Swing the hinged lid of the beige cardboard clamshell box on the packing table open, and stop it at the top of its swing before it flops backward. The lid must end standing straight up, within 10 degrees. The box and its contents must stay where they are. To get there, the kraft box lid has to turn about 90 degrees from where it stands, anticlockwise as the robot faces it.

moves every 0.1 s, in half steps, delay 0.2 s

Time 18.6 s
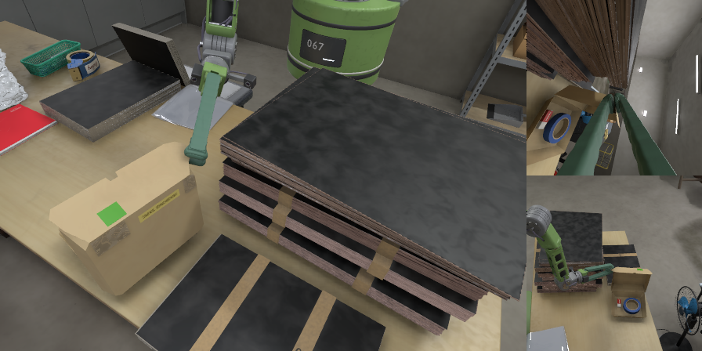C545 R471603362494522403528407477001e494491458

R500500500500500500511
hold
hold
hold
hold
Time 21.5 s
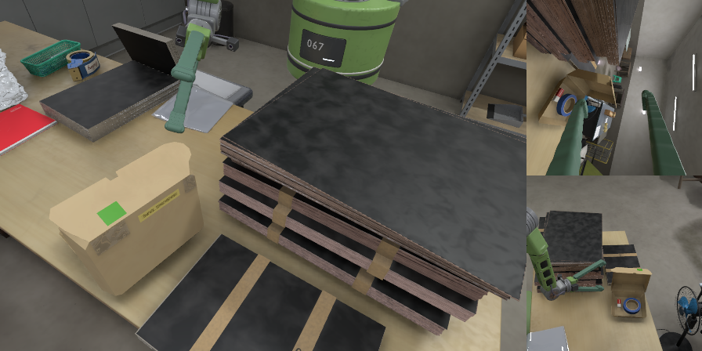C545 R459592386494523403529407477140e485479479

hold
hold
hold
hold
hold
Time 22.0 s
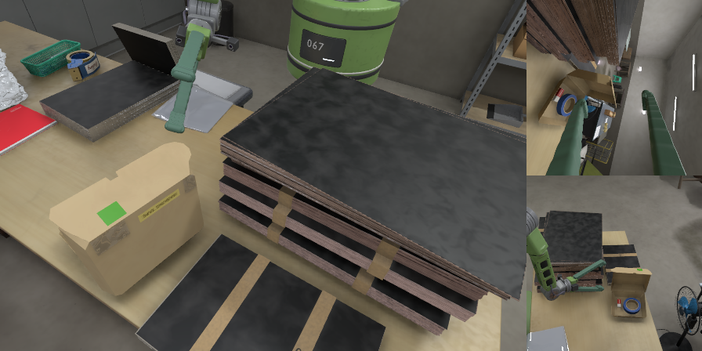C545 R459592386494523403529407477140e485479479

done
